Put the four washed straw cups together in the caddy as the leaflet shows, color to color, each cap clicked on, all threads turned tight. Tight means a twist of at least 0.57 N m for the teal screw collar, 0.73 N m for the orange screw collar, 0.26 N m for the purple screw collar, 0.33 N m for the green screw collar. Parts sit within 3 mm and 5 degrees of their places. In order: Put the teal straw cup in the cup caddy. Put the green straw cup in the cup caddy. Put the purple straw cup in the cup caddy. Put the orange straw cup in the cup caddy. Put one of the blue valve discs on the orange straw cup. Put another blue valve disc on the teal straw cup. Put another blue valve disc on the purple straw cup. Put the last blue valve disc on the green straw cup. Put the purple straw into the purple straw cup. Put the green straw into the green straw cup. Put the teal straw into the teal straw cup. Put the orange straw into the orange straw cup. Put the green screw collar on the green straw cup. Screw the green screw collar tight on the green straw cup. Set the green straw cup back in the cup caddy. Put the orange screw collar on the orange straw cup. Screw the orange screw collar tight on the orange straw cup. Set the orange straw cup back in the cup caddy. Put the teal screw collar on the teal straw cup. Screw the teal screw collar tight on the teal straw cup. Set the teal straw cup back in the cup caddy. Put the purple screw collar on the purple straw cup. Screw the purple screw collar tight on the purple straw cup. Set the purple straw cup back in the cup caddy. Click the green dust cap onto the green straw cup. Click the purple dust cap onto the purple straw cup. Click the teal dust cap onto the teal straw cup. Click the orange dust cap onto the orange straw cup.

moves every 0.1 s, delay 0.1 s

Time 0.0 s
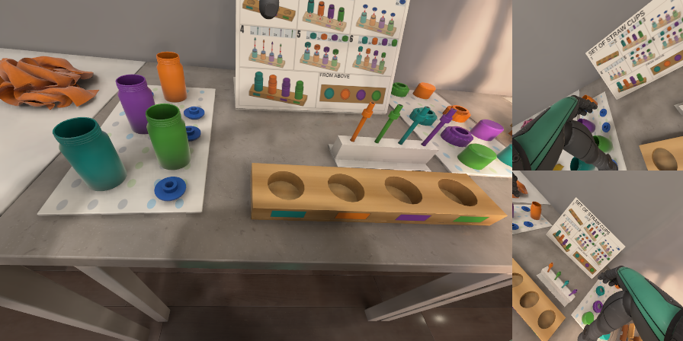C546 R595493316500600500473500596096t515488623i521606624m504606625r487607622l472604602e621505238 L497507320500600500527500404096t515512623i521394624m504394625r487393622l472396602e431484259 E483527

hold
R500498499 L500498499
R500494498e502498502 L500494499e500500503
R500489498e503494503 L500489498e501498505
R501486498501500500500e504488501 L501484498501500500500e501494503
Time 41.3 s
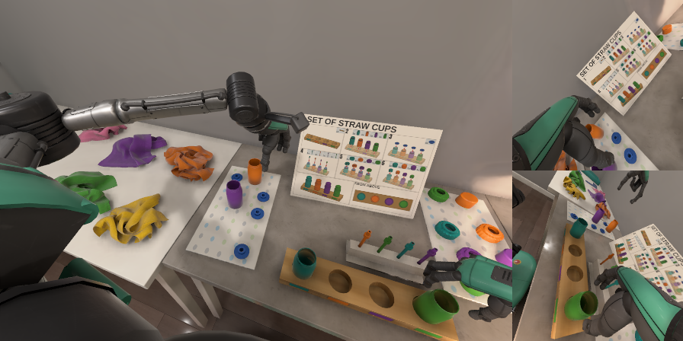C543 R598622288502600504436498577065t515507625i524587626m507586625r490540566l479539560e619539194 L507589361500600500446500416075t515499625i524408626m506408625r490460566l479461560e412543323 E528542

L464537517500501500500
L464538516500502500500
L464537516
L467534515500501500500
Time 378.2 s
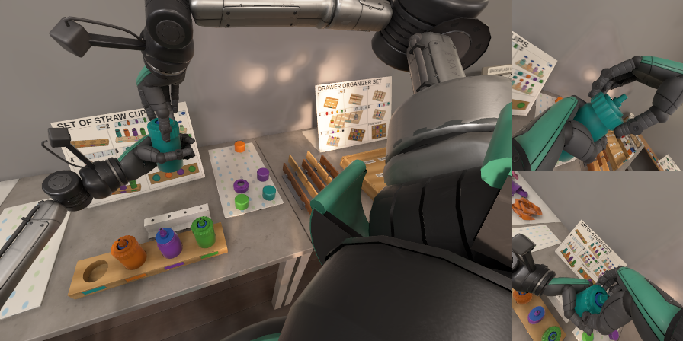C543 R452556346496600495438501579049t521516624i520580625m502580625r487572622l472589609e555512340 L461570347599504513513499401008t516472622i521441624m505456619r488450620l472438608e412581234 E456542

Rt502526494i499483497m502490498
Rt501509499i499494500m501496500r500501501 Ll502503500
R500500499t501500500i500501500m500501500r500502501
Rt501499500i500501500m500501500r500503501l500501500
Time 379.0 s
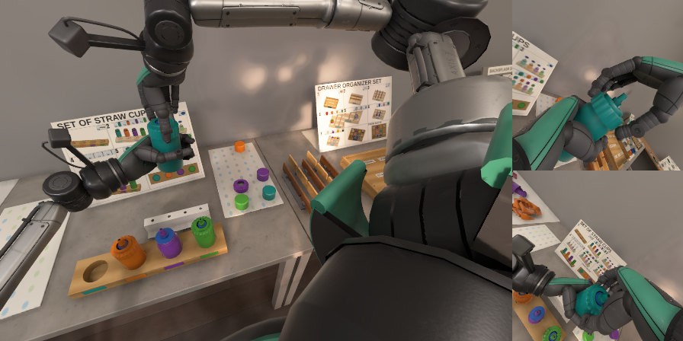C543 R452557345496600495439502579058t521512625i520585625m502584626r487577622l472591609e555512340 L461570348599504513513499401008t517472622i521441624m505456619r488450620l472439608e412581233 E456542

Rt496491500i500511500r500513500l500508497
Rt495495500i501504500m501503500l500505498 Lt499479494i500510497l502503499
Ri500497500m501498500l499503499
Rt498500500i500495500m501497500
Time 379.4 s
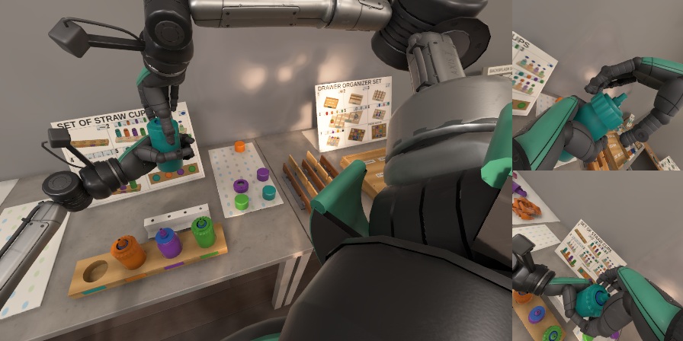C543 R452557345496600495439502579074t516503625i521593626m503591625r487590622l472597606e555512340 L461570348599504513513499401007t517471622i522441624m505456619r488450620l473440608e412581233 E456542

Rt499501500l500498501
Rm500499500l500497501
Rl500496502
Rl500496501
hold
R500499500
R500498500499500502500l501498501
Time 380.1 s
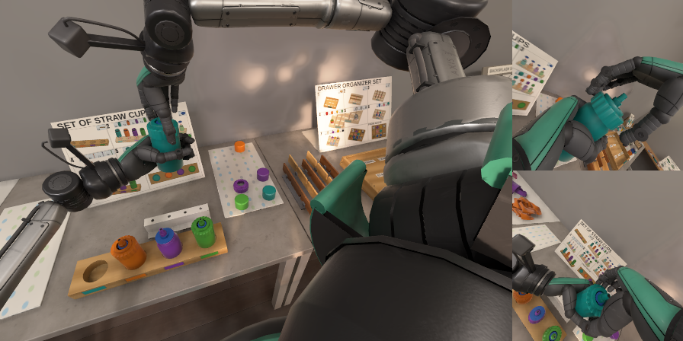C543 R452557345496600495439502579071t515504625i521590626m504589625r487590622l472591608e555512340 L461570347599504513513499401007t517471622i522442624m505456619r488450620l473440608e412581233 E456542

R499496499497500504500
R500497499498500504500
Rl500501500
hold
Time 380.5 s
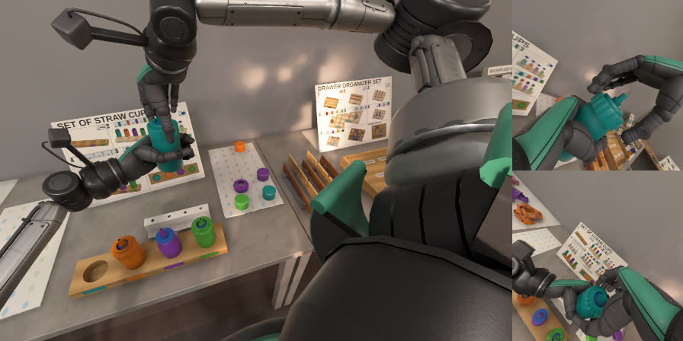C543 R452556345492599492439501579070t515504625i521590626m504589625r487590622l473589609e556513340 L461570347599504513513499401007t517471622i522442624m505456619r488450620l473440608e412581233 E456542

Rt500501500i500498500m500497500r500498500l500497500
Rt500504500i500496500m500495500r500496500l500495501
Ri500496500m500495500l500495500
Rt500504500i500496500m500495500r500496500l500495500
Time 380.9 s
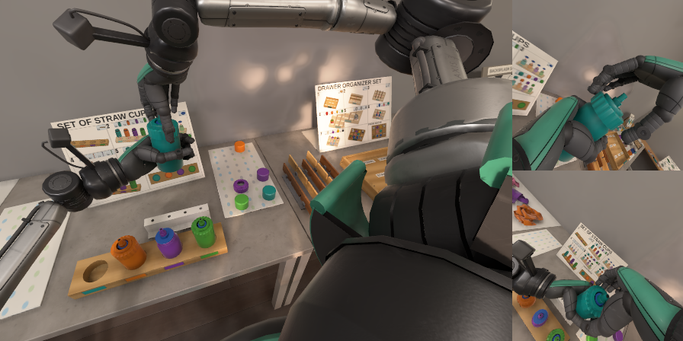C543 R452556345492599493439501579067t515505625i521588626m504587625r487588622l473587609e557513340 L461570347599504513513499401007t517471622i522442624m505456619r488450620l473440608e412581233 E456542

Rt500504500i500496500m500495500r500496500
Ri500496500m500495500r500495500l500496500
Rt500504500i500496500m500501500r500495500l500496500
Rt500504500i500495500r500495500l500496500
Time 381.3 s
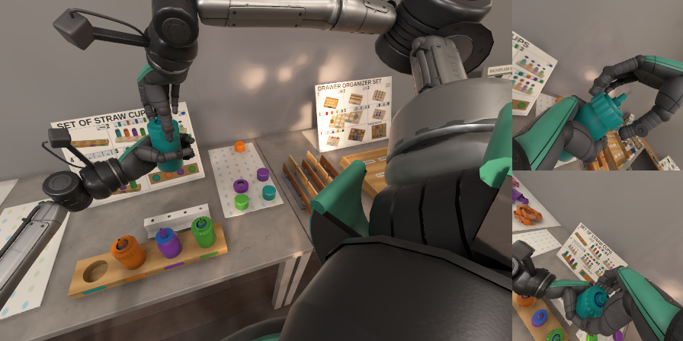C543 R452555345492599493439501579057t515510625i521582626m504582625r487582622l473581609e556513340 L461570347599505513513499401007t516471622i522442624m505456619r488450620l473440608e412581233 E456542

Rt500504500i501500500r500495500l500496500
Rt500504500r500495500l500496500
Rt500504500r500494500l500496500
Ri500497500m500499500r500501499l500503500
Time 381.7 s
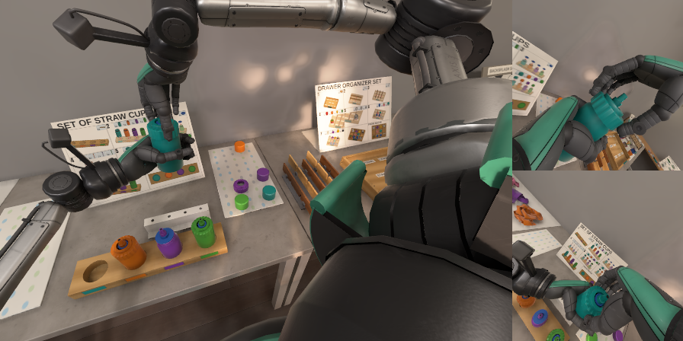C543 R452556345492599493439501579055t515514625i521583626m504584625r487577622l473576609e556513340 L461570347599505513514499401007t516471622i522442624m505456619r488450620l473440608e412581233 E456542

Rt500510498i499492499m500496499
Rt501518497i499488499m500494499
Rt501520496i499487499m500494499l500502500
R500499500t501521496i500486498m500492499r500499500l500499500
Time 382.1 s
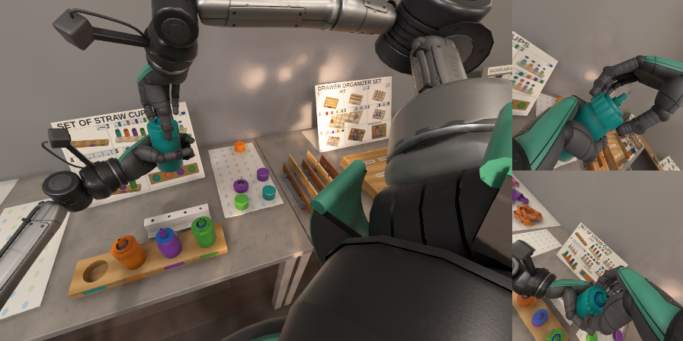C543 R452556345492599493439501579050t516516624i521581625m504583625r487576621l473578609e556513340 L461570348599505513513499401007t516471622i522442624m505456619r488450620l473440608e412581233 E456542

Rr500498500
hold
Rt501521496
Lt499481496i499508498r499500500l502501500
Lt499484497i499507499m499500500
Lt499489498i500505499m500499500l501501500
Lt500495499i500502499m500499500r501500500l500501500
Lt500499499i500501499r501500500l500500499
Lt500499499i500500499m500499500r500499500l500499500
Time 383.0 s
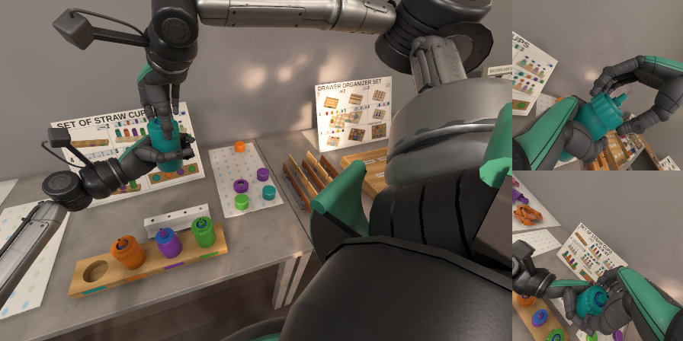C543 R452556345492599493439501579050t515516624i521581625m504582625r487576621l473578609e556513340 L461570348599505513513499401011t517474622i522440624m505455619r488450620l472439608e412580233 E456542

Lt500500499i500499500m500498500r500498500l500498500
Li500498500m500497500r500497500l500497501
Lt499504501i500494501m501491502r500492500l501494501
Lt498512502i500485501m500480504r500486501l500487501
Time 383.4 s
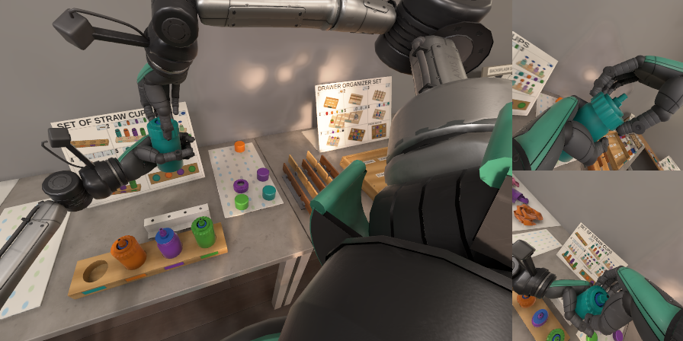C543 R452556345492599493439501579050t515516624i521581625m504582625r487576621l473578609e556513340 L461570348599505513513499401017t517476622i522436624m505451619r488446620l472435608e412580233 E456542

Lt498519502i500477501m500470505r500475502l501481501
Lt498524501i499478500m499476504r500473501l500475499
Lt499512500i499490500m499483502l501487500
Lt500502500m499490501
